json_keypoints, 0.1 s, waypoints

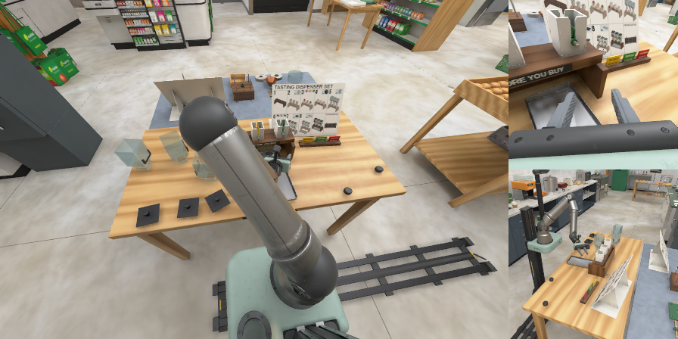R 514 -81 137, 76 -52 -40, -49 -85 17, 54. Base. Camera 6 138 741, 59 -10 -80, -16 -99 0
{"arm": {"points": [423.4, -19.0, 184.8, 532.7, -49.6, 131.1, 496.2, -112.7, 143.6]}, "base": [0.0, 0.0, 0.000]}

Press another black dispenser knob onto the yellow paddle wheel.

{"arm": {"points": [406.1, -109.5, 192.7, 495.9, -150.1, 115.0, 454.6, -208.6, 132.9]}}
